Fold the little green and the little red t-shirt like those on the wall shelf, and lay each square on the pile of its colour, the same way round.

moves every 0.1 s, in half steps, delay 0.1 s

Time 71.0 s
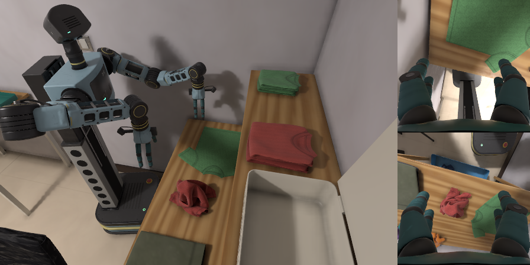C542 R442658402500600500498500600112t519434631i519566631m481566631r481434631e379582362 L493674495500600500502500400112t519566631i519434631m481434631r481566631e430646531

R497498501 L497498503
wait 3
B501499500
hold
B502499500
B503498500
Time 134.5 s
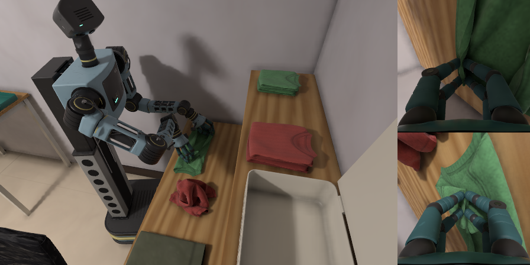C542 R477717444542581459441558556000t517495632i519509631m481507632r481492633e449646395 L508719495568571483434570526000t518505631i519490633m481493632r481509632e395677520

L498500499
hold
hold
hold
L498498499
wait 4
R497496501504500502500i500461471r500541468 L496498500501500507500r500462471
R495494502507500505500t501520487i500470480m500470479r500532478e509488495 L493496501503498514500t501481488i500533478m500530478r500471480
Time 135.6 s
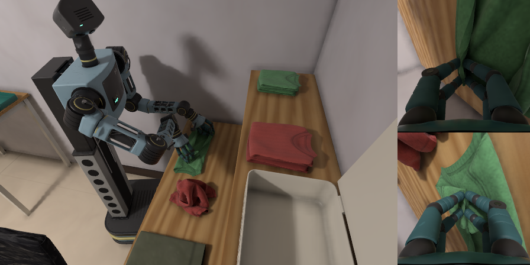C542 R477717444542581459441558556000t517495632i519509631m481507632r481492633e449646395 L508719495568571483434570526000t518505631i519490633m481493632r481509632e395677520

R494492504508500508500t501500496i500492494m500493494r500508493e512480492 L493494501502498520500t501500497i500510493m500507493r500493494
R494492504507500509500t501485499i500512499m500513499r500487498e513478495 L493492501504498521500t501516499i500490498m500487498r500512499
R493490506507498509500t501482500i500516501m500517500r500483499 L493492501503498523500t501518500i500485499m500483499r500516500
R491490505509498510500t501483500i500518501m500519500r500481500 L491492500503496523500t500518501i500482500m500481500r500518501
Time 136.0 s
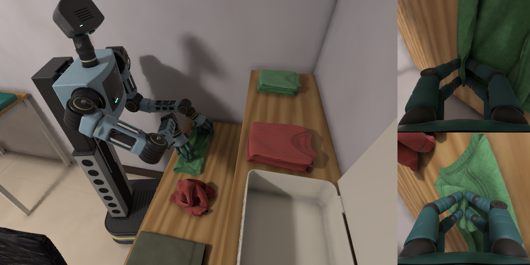C542 R477716445538585463439553558009t518487631i519512630m481512630r481488630e450643393 L507718495560578485426562526010t519514630i519488630m481488630r481513630e399676518

R491490505509498510500t500493500i500509501m500510500r500490500 L490494502505496524500t500507501i500491501m500490501r500509501
R494492504509498510500i500503500m500503500r500497500 L490494502506498522500t500504500i500497500m500497500r500503500
R494492504507498509500 L490494502506498522500t500502500
R493492506507498509500 L491494500503498523500i500501500m500501500
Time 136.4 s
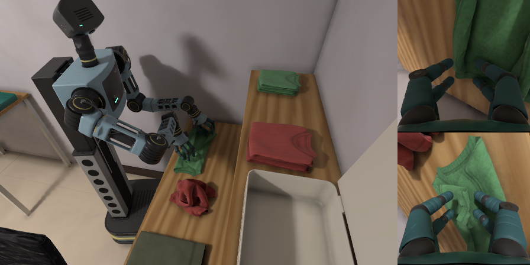C542 R476715446534588467435547560033t518475631i519525631m481525631r481475631e451642391 L505717496550586488418551527034t519525631i519475631m481475631r481525631e403675517

R493490506507500509500 L493492501503498523500t500497500i500505499m500504499r500496499
R493492506507500509500r500501500 L493492501504498521500t500491498i500512497m500512497r500488497
R495494502506500507500 L495494502504498515500t500487496i500519494m500519494r500481494
Lt500502501i500496501m500497501r500503501
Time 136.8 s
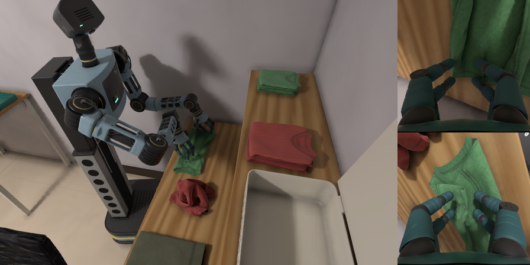C542 R475713447529591471433542561033t518476631i519525631m481525631r481475631e451642390 L504717496540591490413541526026t519522630i519480630m481479630r481521630e407675516

hold
R497498501 Li500488503
hold
hold
